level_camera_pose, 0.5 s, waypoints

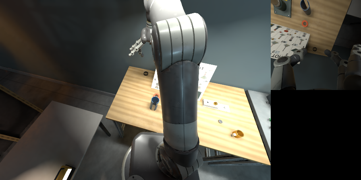R 87 451 609, -1 100 -2, -99 0 10, 57, tips 0 -41 175, 30 120 161, 0 39 178, -30 122 159. Base. Head 4 55. Camera 1605, 0 82 58, 100 0 0
R522613402499600498401500510057t500500500i500500500m500500500r500500500 B500500500 E500500

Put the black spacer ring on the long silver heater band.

R524651433499600500401499489057i500505496m500501500r500503497
